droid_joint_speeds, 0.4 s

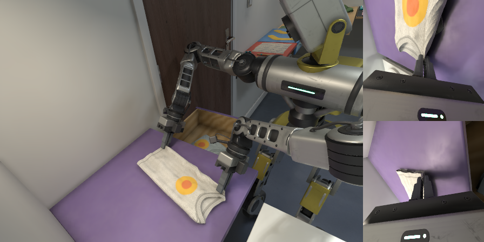R joints 45 97 -65 130 -130 44 -38, 400 -373 164, 60 1 -80, -80 -1 -60, 4. L joints 99 -4 -112 108 58 -82 31, 397 -68 164, 60 1 -80, -80 -1 -60, 4. Torso joints 337. Base. Camera 683 194 719, -46 -67 -58, -75 64 -15

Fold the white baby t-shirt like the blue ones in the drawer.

[0.01, 0.06, 0.01, 0.05, 0.02, -0.02, 0.00, 0.82, 0.02, 0.00, 0.02, 0.03, 0.02, -0.03, 0.01, 0.82, 0.000, 0.000, 0.000, 0.000]
